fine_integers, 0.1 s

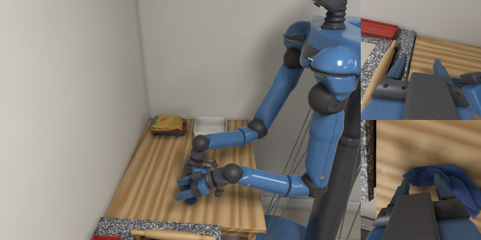R 546 129 52, 22 17 -96, 41 -91 -7, 66. L 571 257 156, 91 0 -42, 0 -100 0, 71. Base. Camera 422 1095 937, 13 -87 -48, -99 -13 -5
54567,12890,5165,-29290,-6162,-3854,6572,57132,25739,15594,26427,51,16923,7051,0,0,0

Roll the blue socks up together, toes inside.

54524,13142,5323,-29447,-6288,-2165,6572,57123,25727,15603,26425,47,16925,7052,-4,22,4
